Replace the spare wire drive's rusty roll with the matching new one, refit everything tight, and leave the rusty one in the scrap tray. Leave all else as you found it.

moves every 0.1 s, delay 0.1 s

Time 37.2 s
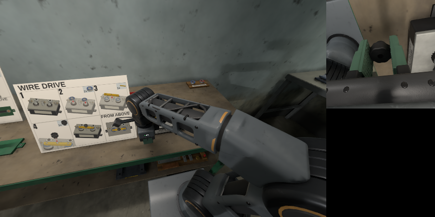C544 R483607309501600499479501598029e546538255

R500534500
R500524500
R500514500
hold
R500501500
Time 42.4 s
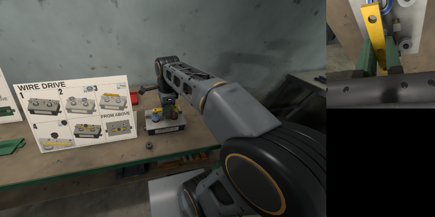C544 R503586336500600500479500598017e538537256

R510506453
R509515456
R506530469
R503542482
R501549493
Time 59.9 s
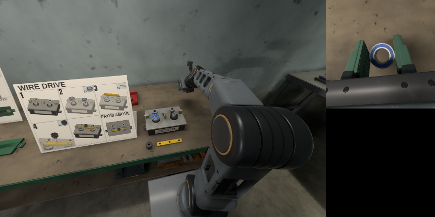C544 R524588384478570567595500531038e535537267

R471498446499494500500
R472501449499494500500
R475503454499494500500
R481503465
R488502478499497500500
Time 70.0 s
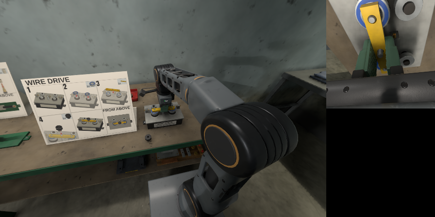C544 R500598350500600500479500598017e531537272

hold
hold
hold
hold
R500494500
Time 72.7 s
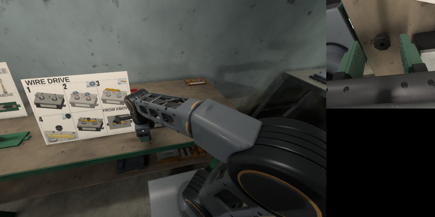C544 R479609318500600500481500598056e538537261

R506518502
R503518501500501500500
R501515500
R500508500
hold
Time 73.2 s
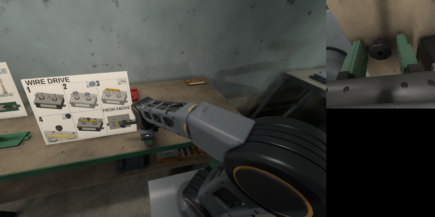C544 R481618318500600500483500599048e537537262

R500500500
R500500500500500500460
R500500500500500500460
R500500500500500500460
R500500500500500500460
R500500500500500500462
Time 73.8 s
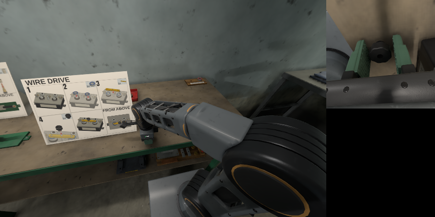C544 R481618318500600500483500599029e537537262

hold
hold
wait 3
R500490500
R500477500
R500463500
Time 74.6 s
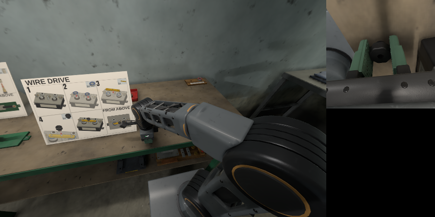C544 R481615318500600500483500599029e538537261

R500453500500499500500
R501449501500494500500
R503453503500485499500
R505467507500470499500
R506482510500456500500
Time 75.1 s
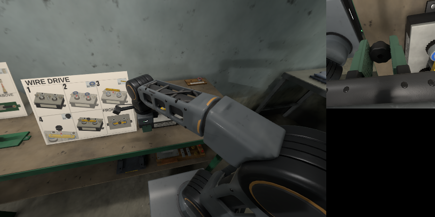C544 R482591319500600500467500594029e541537258

R507493512500449500500
R507498513501446500500
R507500513501446500500
R508500513501445500500
R508500513501445500500
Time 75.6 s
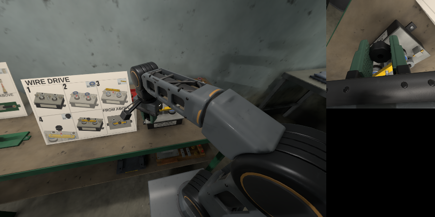C544 R486588326500600500403500526029e538537259

R507500513501445500500
R507500512501445500500
R508500512501445500500
R508500512501446499500
R507500513501446499500
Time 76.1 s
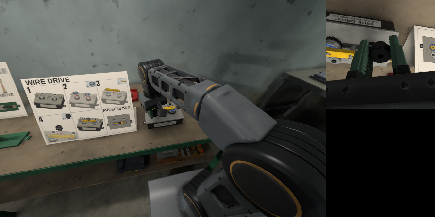C544 R490588333499600500428500430029e536537262

R507500513501445500500
R507500512500445500500
R508500512501445500500
R508500513501445500500
R508500513501445500500
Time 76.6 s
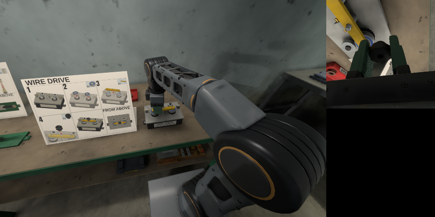C544 R494588340499600500522500403029e534537265

R507500513501445499500
R507499512501445500500
R507500512501446500500
R508500512501447500500
R507501511501451500500
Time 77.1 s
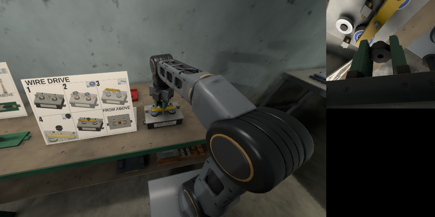C544 R498588346500600500595500469029e532537269

R505505508500466500500
R502508504500482500500
R501506501
R500502500500498500500
hold
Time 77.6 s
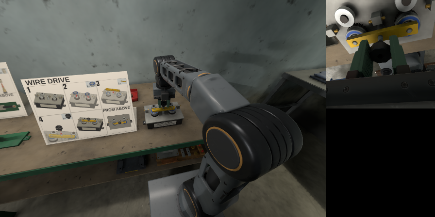C544 R500590349500600500599500512029e532537271

hold
R500504500
R500508500
R500509500
R500507500500504500500
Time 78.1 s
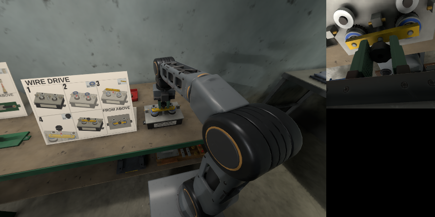C544 R499593349500600500599500513029e532537271

R500506500500524500500
R500502500500546500500
R500502499499557500500
R499502500499558500500
R499501500499559500500
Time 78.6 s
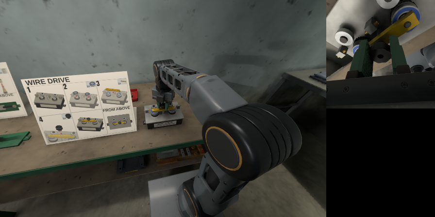C544 R499594350500600501585500448029e532537271

R499501500499559501500
R499501500499559501500
R499501500499559501500
R500501500499558501500
R500501501499559501500
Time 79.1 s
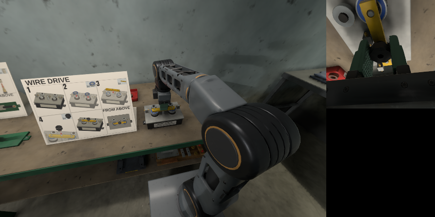C544 R499594350501600501492501400029e532537271

R500501501499558501500
R500501501499558501500
R500501501499559502500
R500501501500558502500
R500501501500558501500
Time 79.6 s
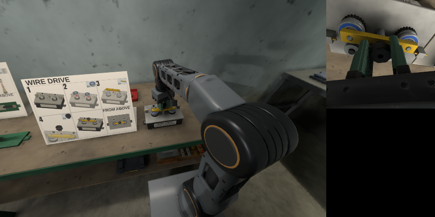C544 R499594350501600500408501461029e531537272

R500501501499558501500
R501501500500559501500
R501501500500558501500
R501501500500558501500
R501501500500559501500
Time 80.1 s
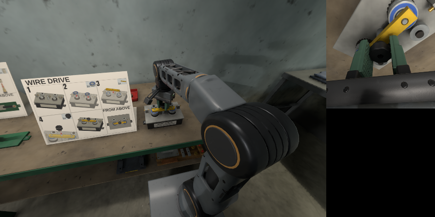C544 R500594350501600500423501564029e532537272

R501501500500558501500
R501501500500558501500
R501501500500558501500
R501501499500558501500
R500501499500559501500
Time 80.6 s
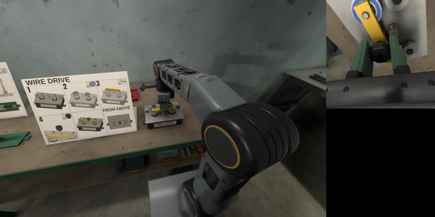C544 R500594350501600500521500598029e532537272

R500501499500555501500
R500501499500535501500
hold
hold
hold
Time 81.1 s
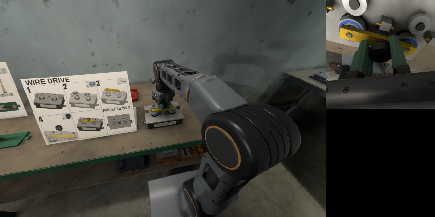C544 R500594349500600500575500566029e532537271

R501501500500500500510
hold
hold
hold
R500499500501487501500
R500499500501464501500
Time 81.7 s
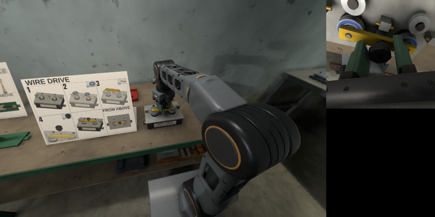C544 R500594350500600500574500567039e532537271

R499499500500448500500
R499500501500444499500
R500500501501443500500
R500500500501443500500
R500500500500442500500
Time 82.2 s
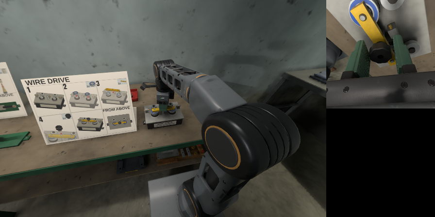C544 R500594350500600500487500599039e532537271

R500500500500443500500
R500500500500443500500
R500500500501444500500
R500500501501444500500
R500500500500443500500
